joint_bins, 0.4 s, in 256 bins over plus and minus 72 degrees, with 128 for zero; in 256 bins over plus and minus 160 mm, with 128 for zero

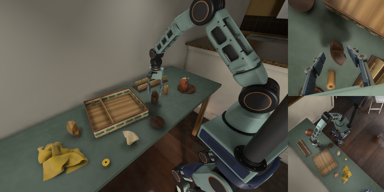R joints -22 40 -11 97 10 44 51, 537 124 106, 0 0 -100, 71 71 0, 72. Torso joints 368. Base. Camera -120 544 643, 72 -36 -60, -46 -89 -1

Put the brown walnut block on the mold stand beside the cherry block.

130 136 130 128 130 119 126 133 128 128 128 128
